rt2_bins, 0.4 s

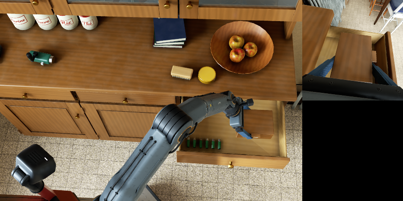R 776 -31 859, 36 -35 -87, -70 -71 0, 121. Camera 85 -339 2593, 22 37 -90, 76 -64 -7

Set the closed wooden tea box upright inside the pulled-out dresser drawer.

0 128 128 77 128 128 128 40
